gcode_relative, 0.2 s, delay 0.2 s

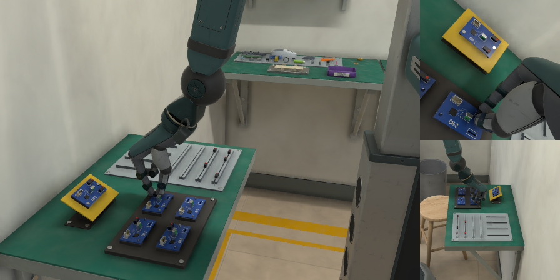R 38 -524 25, 3 8 -100, -11 -99 -9, 0, tips 15 35 124, 16 53 126, 6 44 72. Base. Camera 653 -259 427, -88 -22 -41, -24 97 0

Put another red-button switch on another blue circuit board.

G91 G1 X0.0 Y0.0 Z0.0 A0.0 B0.0 C0.0 S3.1
M100 (thumb) 0.0 -4.9 0.3
M100 (index) -0.4 4.8 0.5
